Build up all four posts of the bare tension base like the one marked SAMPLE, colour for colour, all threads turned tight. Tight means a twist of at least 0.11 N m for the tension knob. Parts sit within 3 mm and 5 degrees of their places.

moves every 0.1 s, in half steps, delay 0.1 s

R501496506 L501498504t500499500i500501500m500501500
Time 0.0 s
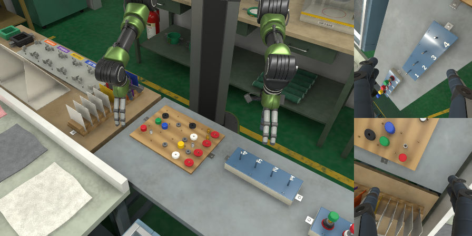C544 R447690460500600500484500401126t500425646i512574647m488574647e466605521 L570679416493588453514548587126t500575645i512426647m488426647e585617513

R496492499494502501500 L503500506498494502500t500491500i500509500m500509500
R488486485486502504500 L505502509499486504500t500488500i500512500m500512500
R478476471475506507500 L508504515497474506500t500489500i500511500m500511500
R468462458465508511500 L511506523497464508500t500489500i500511500m500511500
R462450455457510514500 L514508526497456510500t500489500i500511500m500511500
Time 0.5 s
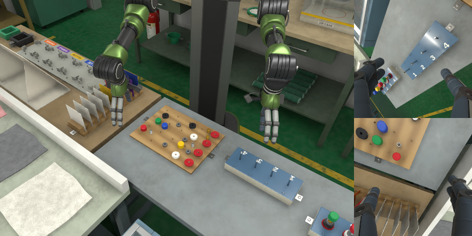C544 R445688456498600492483492402126t500425646i512574647m488574647e466607524 L571680417495587451505549587107t500562646i512439647m488439647e586618515

R460436455453510514500 L514510530497452510500t500489500i500511500m500511500
R461426463451510514500 L514510530500450512500t500489500i500511500m500511500
R462418471451510514500 L514512530502450512500t500489500i500511500m500511500
R465410482451510514500 L516510530502450514500t500489500i500511500m500511500
R468402490451510514500 L514512532502450514500t500489500i500511500m500511500
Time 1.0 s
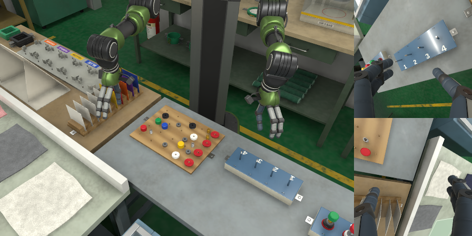C544 R436675447487591461478459411126t500425646i512574647m488574647e467618534 L574682423505587451472548583073t500545646i512456647m488456647e588623521

R472394502451510514500 L515510534504450514500t500489500i500512500m500512500
R475386511451510514500 L515510534506452513500t500488500i500512500m500512500
R479380525451510514500 L513510535506452513500t500495499i500504499m500504499
R484374532451510514500 L513510535508452515500t500485496i500512497m500512497
R489374542453508514500 L511510535508452515500t500495499i500504499m500504499
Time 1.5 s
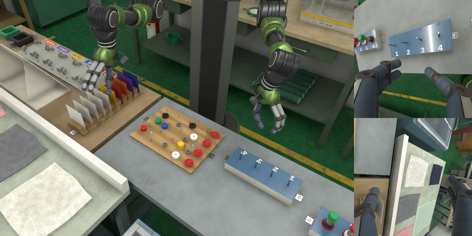C544 R430650448474569432478428434126t500425646i512574647m488574647e470629550 L577685430513590458438541567040t500529645i512471646m488471646e590628528

R492380547457508514500 L511510537510452515500t500487496i500510498m500510498
R496394547463506511500 L511510537510452515500t500504502i500498502m500498502
R500410542471506510500 L509510537512452517500
R502432534477504507500 L509510537512454517500i500496501m500496501
R501452526485504506500 L507508537514454516500i500498500m500498500
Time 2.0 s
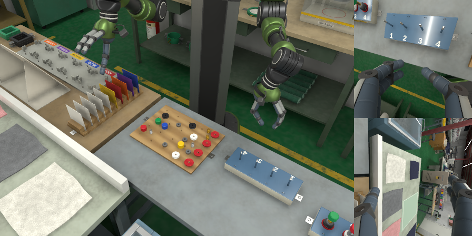C544 R429629456466548419482413455126t500425646i512574647m488574647e472634560 L579687437516594470415529545036t500527645i512474647m488474647e592631533

R502468518488502504500 L507510539514454516500
R502480512 L505508538516454518500
L505508540516456518500
L503506540519456520500
L503504538518458518500
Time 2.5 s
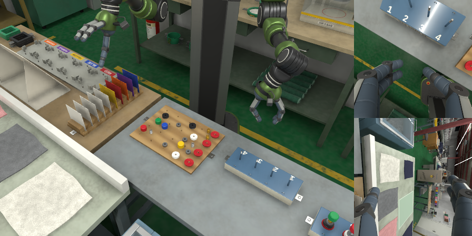C544 R429625458465544417483410460126t500425646i512574647m488574647e473635562 L579689445511598485403514518038t500528646i512473647m488473647e594633537

R501498504 L503504536518462518500
L502504532516468516500
L501504526514472514500
L501502520509478511500
L500500516507484507500
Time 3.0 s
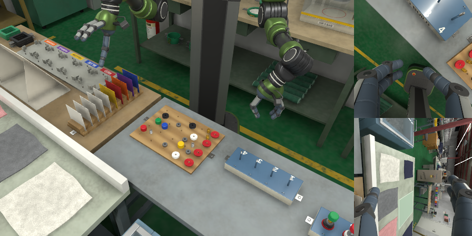C544 R429625458465544417483410460126t500425646i512574647m488574647e473635562 L580690451502600498400502496038t500528646i512473647m488473647e596634540

L500500512505490505500
hold
hold
hold
hold
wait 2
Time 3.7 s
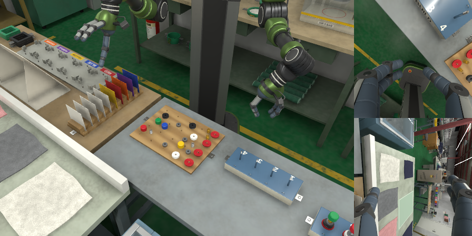C544 R429625458465544417483410460126t500425646i512574647m488574647e473635562 L579691453500600500400500491038t500528646i512473647m488473647e596635541

R501496504 L503498504
hold
hold
L501498504
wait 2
L500498502 B501500499
B504502491
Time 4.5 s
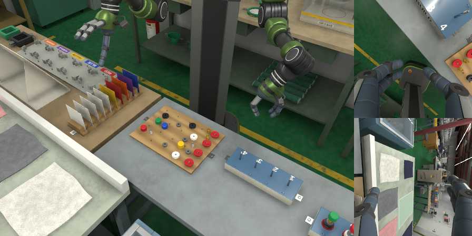C544 R429624458465544417483410460126t500425646i512574647m488574647e473635562 L579690453500600500400500492038t500528646i512473647m488473647e596635541

B509506478
B515510462
B521513450
B526516439
B529518432
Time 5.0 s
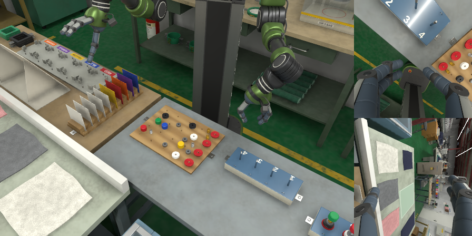C544 R412624467453544423477410463126t500425646i512574647m488574647e471635563 L560690440500600500400500506038t500528646i512473647m488473647e590634524

R502500502 B531518427
B531518427
B530517430
B527516436
B523514444
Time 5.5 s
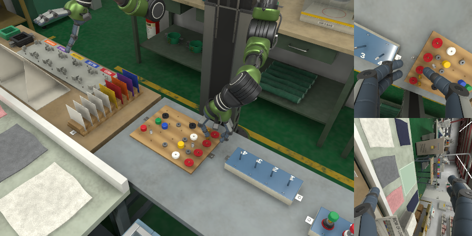C544 R387624488435544438468410470126t500425646i512574647m488574647e468635566 L523691423500600500405500532038t500528646i512473647m488473647e573635498

B518511456
B512507470
B506504485
hold
hold
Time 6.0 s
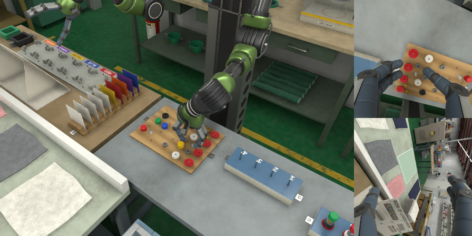C544 R379624498429544445465410473126t500425646i512574647m488574647e468635567 L508691420500600500409500541038t500528646i512473647m488473647e565635489

hold
hold
hold
hold
hold
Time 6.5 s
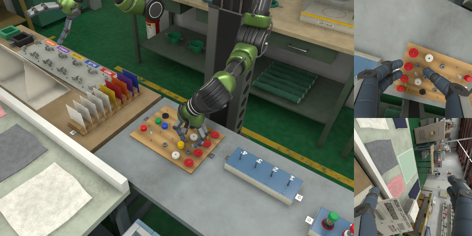C544 R379625498429544445465410473126t500425646i512574647m488574647e468635567 L508690420500600500409500541038t500528646i512473647m488473647e565635489

hold
hold
L500518502
L500542502
L498574502
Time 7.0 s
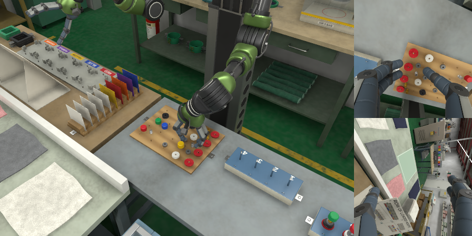C544 R379624498429544445465410473126t500425646i512574647m488574647e468635567 L508693420500600500409500541038t500528646i512473647m488473647e565635489

L498592502
L498592502
L498578502
L501552504
L500532502
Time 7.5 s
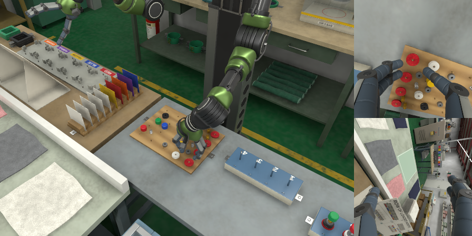C544 R379624498429544445465410473126t500425646i512574647m488574647e468635567 L507710420500600500409500541038t500528646i512473647m488473647e564633487

hold
hold
hold
hold
L502524502500498500500
L502546502
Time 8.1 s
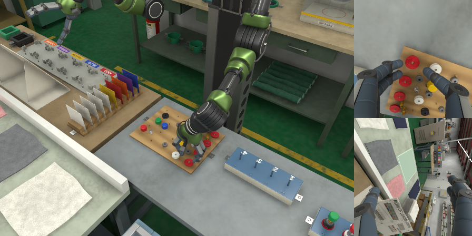C544 R379624498429544445465410473126t500425646i512574647m488574647e468635567 L507712420500600500409500541038t500528646i512473647m488473647e563633486

L502554502
L500544502
L500526502
hold
hold
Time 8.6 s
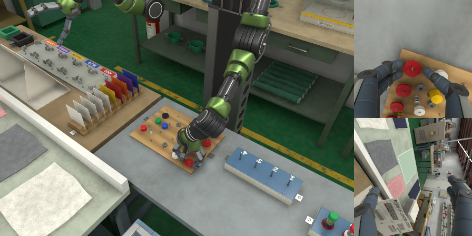C544 R379624498429544445465410473126t500425646i512574647m488574647e468635567 L507720420500600500408500540038t500528646i512473647m488473647e562632483

hold
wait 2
L502500500
hold
L502502500
L502504502
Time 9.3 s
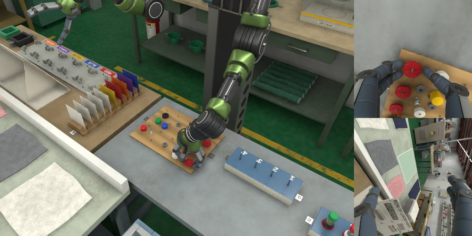C544 R379624498429544445465410473126t500425646i512574647m488574647e468635567 L507721420500600500408500540038t500528646i512473647m488473647e562632483

hold
L502498502
hold
hold
hold
hold
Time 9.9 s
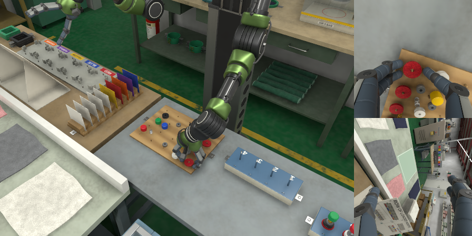C544 R379624498429544445465410473126t500425646i512574647m488574647e468635567 L507721420500600500408500540038t500528646i512473646m488473646e562632483

hold
Lt500495500i500505500m500505500
hold
Lt500494500i500505500m500505500
Lt500494500i500505500m500505500
Lt500499500i500501500m500500501
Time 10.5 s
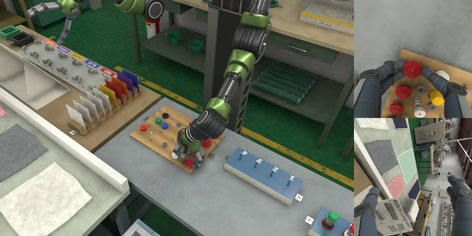C544 R379624498429544445465410473126t500425646i512574647m488574647e468635567 L507721420500600500408500540030t500524646i512477647m488477647e562632483

Lt500496498i500502499m500502499
Lt500494497i500504498m500505498
Lt500494498i500504499
L500484502i500505499
L502460502m500505499
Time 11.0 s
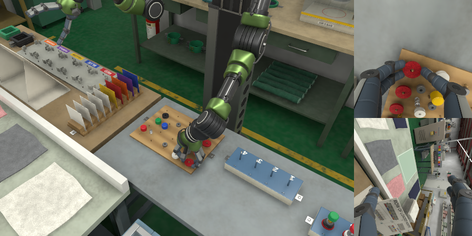C544 R379624498429544445465410473126t500425646i512574647m488574647e468635567 L507721420500600500408500540028t500522645i512478646m488477647e562632483

L520432495500494500500
L549412486500484500500
L583414473500474500500
L614436463500464500500
L631460457500460500500
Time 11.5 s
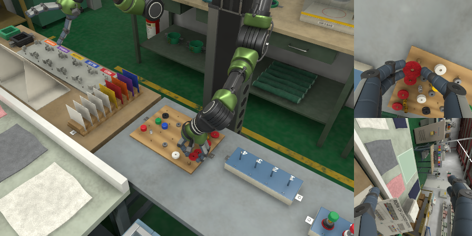C544 R379624498429544445465410473126t500425646i512574647m488574647e468635567 L515707417500600500405500532028t500523645i512478646m488478647e569635490

L641476451500456500500
L643484451500456500500
L645486451500456498500
L645488453500456498500
L645486451500456498500
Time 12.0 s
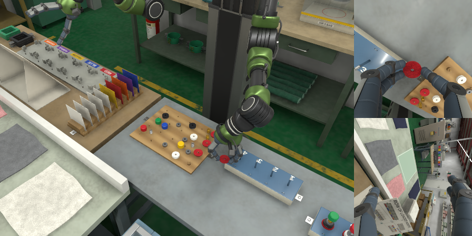C544 R379624498429544445465410473126t500425646i512574647m488574647e468635567 L540703408499600500400499505028t500523645i512478646m488478647e576637492

L645488453500456498500
L645488451500456498500
L639490454500458498500
L631492457500460500500
L616494463498468500500
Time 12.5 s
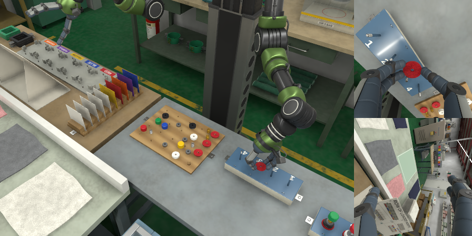C544 R379624498429544445465410473126t500425646i512574647m488574647e468635567 L572700397500600500404500472028t500523645i512478646m488478647e584636488

L599498469498478498500
L576502476500488498500
L552506483
L533508492
L518506496
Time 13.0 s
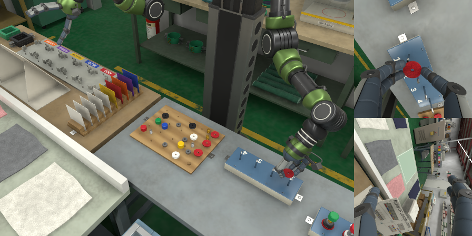C544 R379624498429544445465410473126t500425646i512574647m488574647e468635567 L589701392500600500408500460028t500523645i512478646m488478647e589633483

L510504499
hold
hold
hold
L501504504t500493498m500506498
L501510504t500492498i500506498m500508498
